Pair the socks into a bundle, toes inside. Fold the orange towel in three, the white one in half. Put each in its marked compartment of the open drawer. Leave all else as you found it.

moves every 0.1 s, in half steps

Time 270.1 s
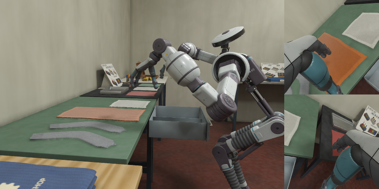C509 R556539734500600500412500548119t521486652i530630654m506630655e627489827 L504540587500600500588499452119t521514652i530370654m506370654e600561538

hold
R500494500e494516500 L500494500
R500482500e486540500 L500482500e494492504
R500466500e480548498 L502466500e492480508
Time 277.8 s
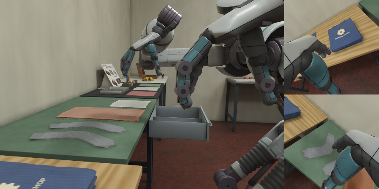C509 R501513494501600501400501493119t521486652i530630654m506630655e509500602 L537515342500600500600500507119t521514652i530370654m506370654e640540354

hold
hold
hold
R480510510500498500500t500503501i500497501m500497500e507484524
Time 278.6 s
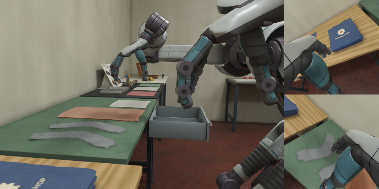C509 R487521499501600502401501489099t522498653i530617655m506619654e512492614 L538515342500600500600500507119t521514652i530370654m506370654e640540354

R401546540498492502500t500510500i500490500m500489500e525510559
R399546540498492502500t500510500i500490500m500489500
R401548540498494502500t500511500i500490500m500489500e515548530
R401550542498494502500t500511500i500490500m500489500
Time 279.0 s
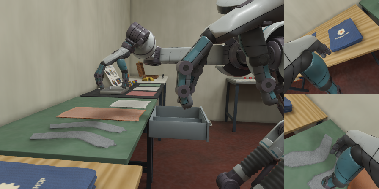C509 R466530507501600501401501484073t522511653i530604655m506605654e516496623 L538515342500600500600500507119t521514652i530370654m506370654e640540354

R401550542500492502500t500503500i500499500m500499500
R399548542500492502500t500513499i500492499m500496499
R399550542500492502500t500501500i500498500m500497500
R399550542498492502500t500502500i500497500e506520508
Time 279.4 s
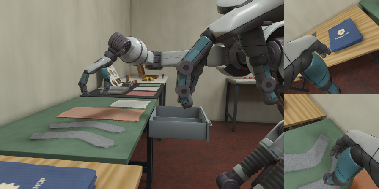C509 R446540515501600501402501478060t522519653i530599655m506599654e518504626 L538515342500600500600500507119t521514652i530370654m506370654e640540354

R401550540498492502500
R401548540500494502500
R401548540500494502500
R401548540500492504500e494518484
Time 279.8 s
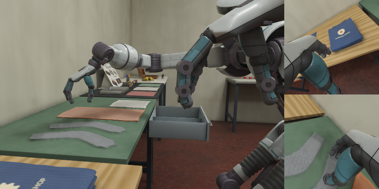C509 R425550523502600500404502473060t521518653i530598655m506599654e518508624 L538515342500600500600500507119t521514652i530370654m506370654e640540354

R401550540500492504500e492516480
R407550538500494502500e491518474
R415556536500494502500e489524470
R429562528e495528474
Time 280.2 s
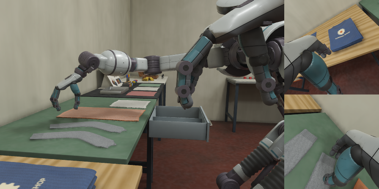C509 R407561530501600500405501468060t521518653i530598655m506599654e516511618 L538515342500600500600500507119t521514652i530370654m506370654e640540354

R445568523500496502500e497528476
R468562513
R486552508
R496532502
